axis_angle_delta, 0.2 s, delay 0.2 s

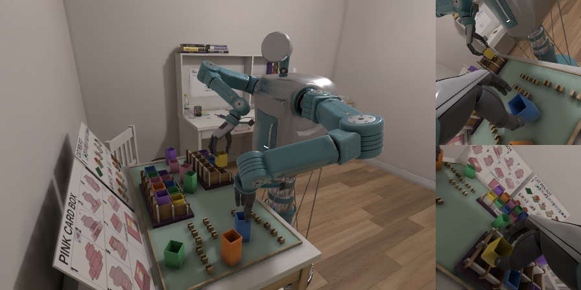R 365 35 156, 1 0 -100, 99 17 1, 39, tips 15 17 125, 24 71 125, 7 71 126. L 402 401 119, 0 0 -100, 13 99 0, 63, tips 15 -8 125, 23 -86 125, 7 -86 125. Base. Camera 651 943 564, -27 -89 -37, -96 28 2

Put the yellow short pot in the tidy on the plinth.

right position: -0.5 0.2 -1.1; rotation: 0.13 0.79 0.61 0.7; gripper: 2.5; thumb: 0.1 1.0 -0.1; index: -0.1 -0.4 -0.1; middle: 0.0 -0.5 -0.1
left position: 0.0 -0.1 0.0; rotation: 0.63 0.23 0.74 0.1; gripper: 6.3; thumb: 0.0 0.1 0.0; index: 0.0 0.0 0.0; middle: 0.0 0.0 0.0
base: 0.0 0.0 0.0
